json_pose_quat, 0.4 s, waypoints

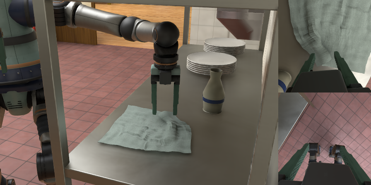R 408 43 173, 0 0 -100, 0 -100 0, 80. L 474 528 33, 0 1 -100, -29 -96 -1, 49. Camera 1262 288 432, -90 19 -38, 20 98 0
{"right": {"position": [0.408, 0.043, 0.173], "rotation": [0.000, 1.000, 0.000, 0.000], "gripper": 0.080}, "left": {"position": [0.474, 0.528, 0.033], "rotation": [0.007, -0.989, 0.145, 0.001], "gripper": 0.049}}

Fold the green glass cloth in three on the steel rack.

{"left": {"position": [0.474, 0.529, 0.013], "rotation": [0.007, -0.990, 0.144, 0.001], "gripper": 0.042}}
